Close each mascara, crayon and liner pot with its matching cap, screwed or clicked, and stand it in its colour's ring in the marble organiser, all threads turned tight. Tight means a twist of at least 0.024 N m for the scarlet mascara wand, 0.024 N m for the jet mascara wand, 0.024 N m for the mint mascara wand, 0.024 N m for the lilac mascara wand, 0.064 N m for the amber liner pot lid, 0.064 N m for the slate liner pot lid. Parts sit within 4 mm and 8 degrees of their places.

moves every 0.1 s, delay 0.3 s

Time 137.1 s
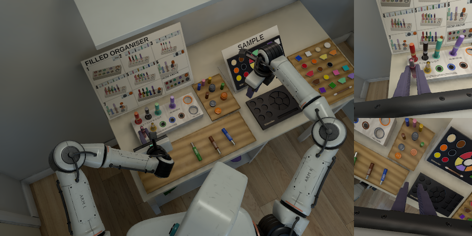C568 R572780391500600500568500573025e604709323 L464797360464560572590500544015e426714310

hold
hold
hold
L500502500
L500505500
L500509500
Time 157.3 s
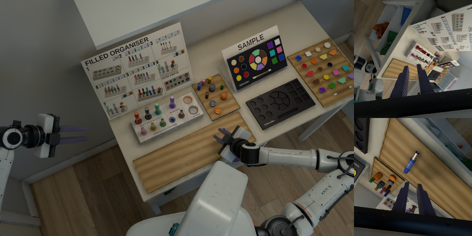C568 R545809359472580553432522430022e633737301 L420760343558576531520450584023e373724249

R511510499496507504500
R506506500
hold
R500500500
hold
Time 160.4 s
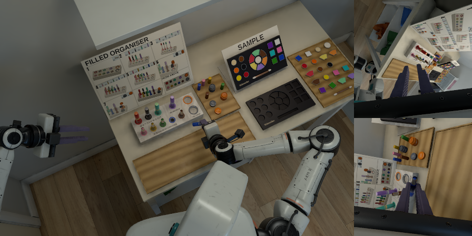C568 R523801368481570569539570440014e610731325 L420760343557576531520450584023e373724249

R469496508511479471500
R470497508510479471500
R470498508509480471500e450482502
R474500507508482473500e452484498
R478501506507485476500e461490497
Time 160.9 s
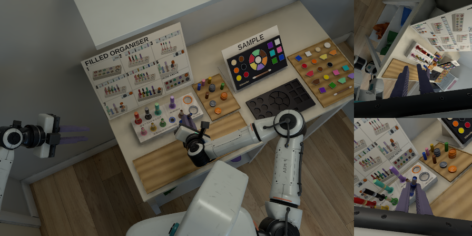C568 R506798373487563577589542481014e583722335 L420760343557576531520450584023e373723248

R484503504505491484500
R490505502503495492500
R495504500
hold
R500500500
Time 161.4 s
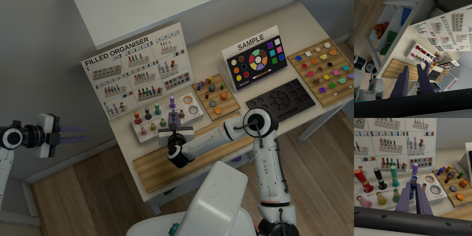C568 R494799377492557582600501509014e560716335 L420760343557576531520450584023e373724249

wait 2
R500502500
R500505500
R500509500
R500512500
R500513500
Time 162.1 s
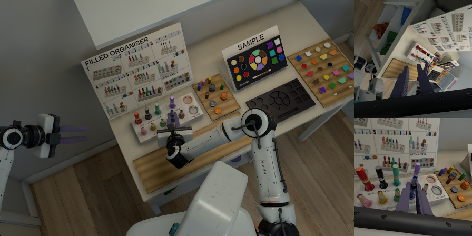C568 R493800377491557582599500511014e558717335 L420760343558576531520450584023e373724249

R500514500
R500513500
R500511500
R500507500
R500504500500500500510
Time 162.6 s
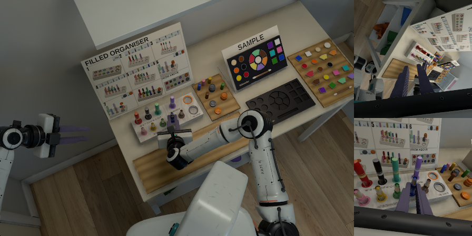C568 R493807377491557582599500511014e556722335 L420760343558576531520450584023e373724249

R500502500500500500508
hold
hold
hold
hold
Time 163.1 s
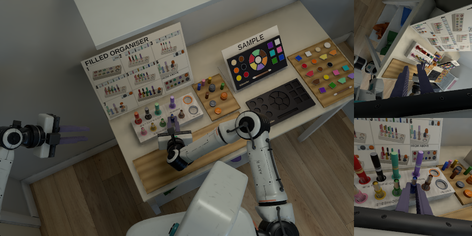C568 R493810377491557582599500511016e556724335 L420760343558576531520450584023e373724249

hold
hold
R501495493
R502489485
R502482482497500499500
R502475483494500499500
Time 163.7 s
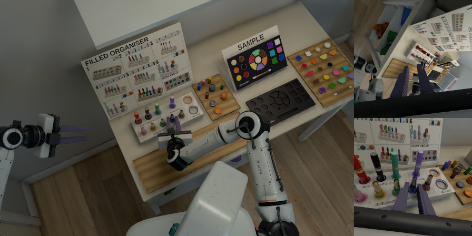C568 R493810377491557582599500511022e556724335 L420760343558576531520450584023e373724249

R502468487488500499500
R502463490482501498500
R501464494479501497500
R499468498478500497500
R498473501479500498500
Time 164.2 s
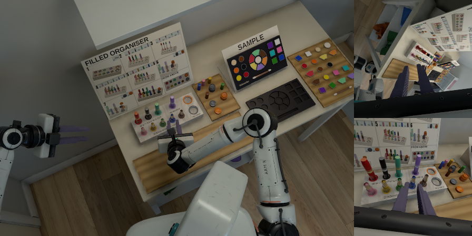C568 R495796368492568573599500511022e564710333 L420760343558576531520450584023e373724249

R499478503482500499500
R500485503486500499500
R500491502491500499500
R499496500496500499500
R500499500499500500500
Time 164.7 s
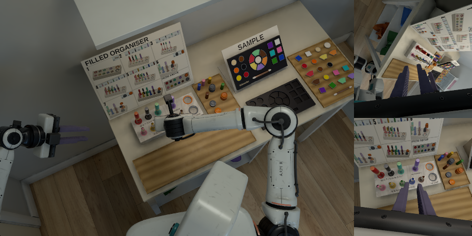C568 R494781368495590543599500510022e570704331 L420760343558576531520450584023e373724249

hold
R500500500500500500500
R500500500
B500500501
B500500511
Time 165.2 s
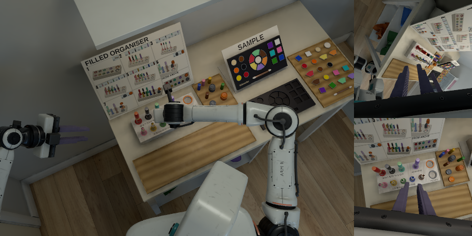C568 R494779368496593537599500510022e570704331 L420760343558576531520450584023e373724249

B500500528
R498500500 L499500499 B500500542
L498500499 B500500545
B500500536
R501500500 B500500518
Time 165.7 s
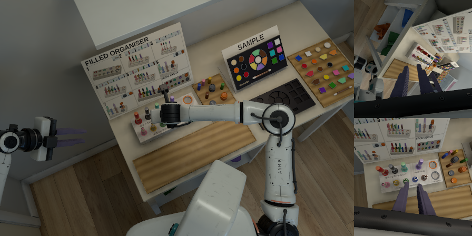C568 R489779367494593537599500514022e566704334 L416760339556576533516450585023e372724243

R502500500 L502500501
hold
hold
hold
R506497505
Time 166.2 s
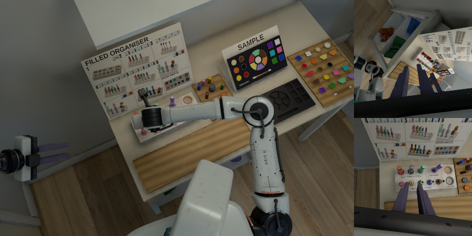C568 R476779364491593536597500525022e556704339 L406760329553576539507450586023e373724229

R515496511499501500500
R526499520
R535504529498501500500
R542509534498501499500
R545513535499501499500
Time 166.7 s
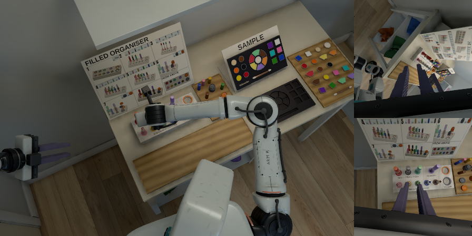C568 R479778366491593536597500524022e559704339 L406760329553576539507450586023e372724229

R545515535499501500500
R544517535499501500500e530511498
R544519535499501499500
R543522534499501499500
R541526533499501499500
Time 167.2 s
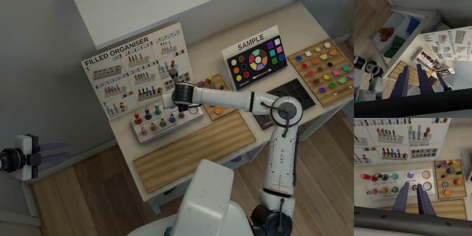C568 R501783384492594533597501522022e578711340 L406760329553576539507450586023e373724229

R538528531499501499500
R531530524499501500500
R522529517500501500500
R512523510
R504516504
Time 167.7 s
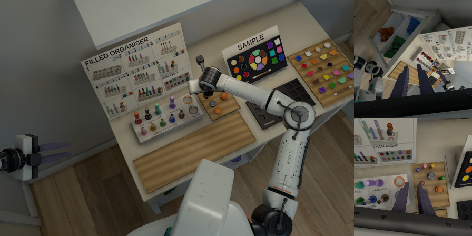C568 R525797403494595530598500521022e589719339 L406760329552576539507450586023e372724229

R501508501
hold
hold
hold
R500507500
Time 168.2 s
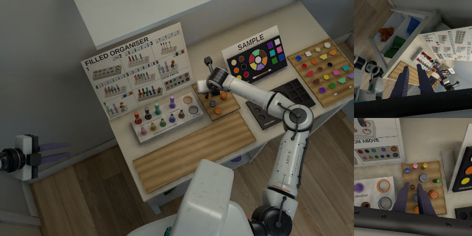C568 R531808408494595530598500520022e591725340 L406760329552576539507450586023e373724229

R499514500
R499516500
R500514500
R501512500
R501508500500500500477
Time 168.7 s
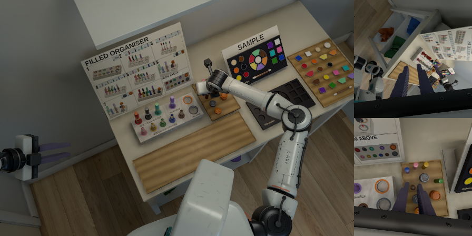C568 R531812408494595530598500520022e590727340 L406760329552576539507450586023e373724229

R500504500
hold
hold
hold
hold
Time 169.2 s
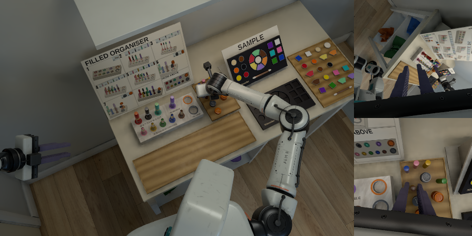C568 R531816408494595530598500520021e589729341 L406760329552576539507450586023e373724229

R500499500
R500491500
R498482498500499500500
R491472492500497500500e502485498
R483464486500494500500e501479497
R474464477499492500500
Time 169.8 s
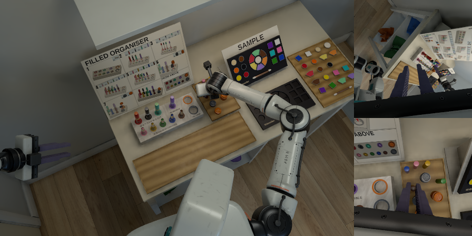C568 R531812408494595530598500521014e590727340 L406760329552576539507450586023e373724229

R467468470499491500500
R463474468499491500500
R463480468500491500500
R467488471500492500500
R473495476500494500500
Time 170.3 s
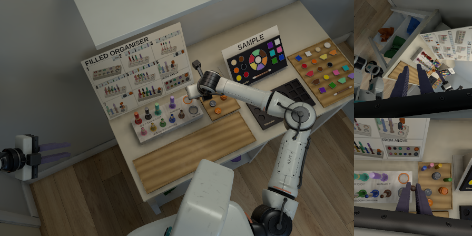C568 R516794394489595529594500535014e588718340 L406760329553576539507450586023e372724229

R481501484499496500500
R489505491499497500500
R496504496
hold
R500500500
